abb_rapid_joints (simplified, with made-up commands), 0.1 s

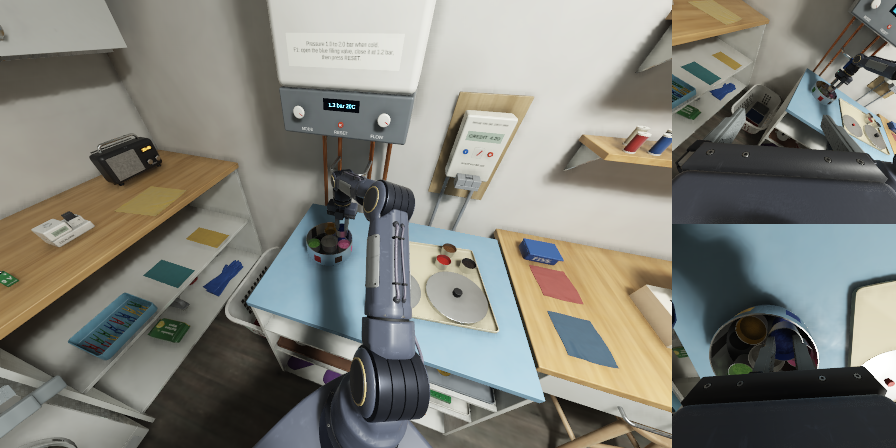R joints 34 46 8 54 -25 71 36, 534 -527 864, 0 0 -100, -85 -52 0, 24. L joints 16 -9 -13 121 54 61 91, 396 231 1088, 58 -70 -41, -61 -71 35, 110. Torso joints 465. Base. Head -41 41. Camera 35 -56 1487, 56 -50 -66, -66 -75 0
T_ROB_R: MoveAbsJ [34.2,46.1,7.8,54.5,-24.5,70.9,35.7], v10, fine, tool0;
T_ROB_R: g_MoveTo 24.4;
T_ROB_L: MoveAbsJ [15.8,-9.4,-12.6,121.0,54.4,60.5,91.2], v10, fine, tool0;
T_ROB_L: g_MoveTo 110.0;
Set_torso [465.5];
Set_base [0.0,0.0,0.0];
Set_head [-41.3,41.3];

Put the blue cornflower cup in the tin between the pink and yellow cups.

T_ROB_R: MoveAbsJ [34.5,47.0,7.5,55.0,-24.6,69.4,35.8], v80, fine, tool0;
T_ROB_R: g_MoveTo 28.1;
Set_base [-0.1,0.0,0.0];
Set_head [-41.2,41.3];
